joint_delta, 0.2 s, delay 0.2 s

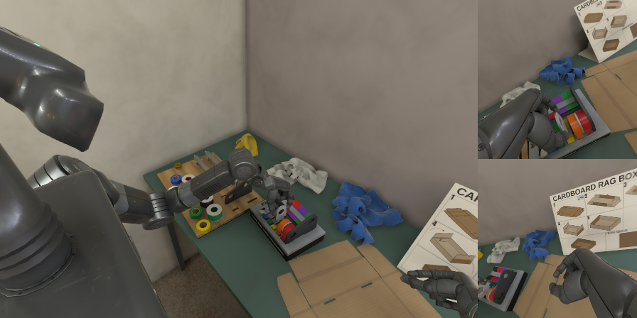R joints 30 45 -16 96 74 -68 49, 520 -237 209, -5 78 -62, 95 -14 -26, 3, tips 15 33 124, 16 60 125, 6 44 74, -10 40 66, -21 39 60. L joints 28 21 -23 106 30 -82 28, 498 118 132, -4 -26 -97, -99 14 0, 24, tips 15 -19 124, 15 -72 126, 6 -44 67, -10 -41 60, -21 -40 54. Torso joints 379. Base. Camera 71 -235 741, 48 64 -60, 79 -61 -3

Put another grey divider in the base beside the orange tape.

R500500500499500500500500t500499500i500500500m500500500r500500500l500500499 L484492487477485534491485t500494499i501506499m500500500r500500500l500500501 B500500500
